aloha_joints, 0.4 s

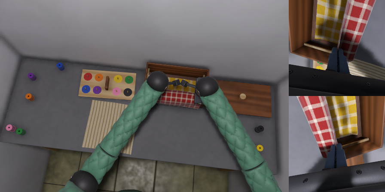R joints 18 39 -27 102 36 -89 -54, 733 -365 145, 20 -3 -98, 97 -14 20, 2. L joints 25 -9 -36 82 2 -97 -61, 759 -171 142, 20 -3 -98, -97 14 -20, 2. Torso joints 938. Camera 364 -103 1288, 30 -1 -95, -2 -100 1
[0.439, -0.158, -0.620, 1.426, 0.034, -1.688, -1.065, 0.02, 0.311, 0.682, -0.472, 1.773, 0.620, -1.551, -0.939, 0.02, 0.938]

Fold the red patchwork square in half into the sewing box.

[0.489, -0.180, -0.600, 1.289, 0.051, -1.623, -1.081, 0.05, 0.364, 0.643, -0.497, 1.654, 0.621, -1.522, -0.987, 0.00, 0.938]
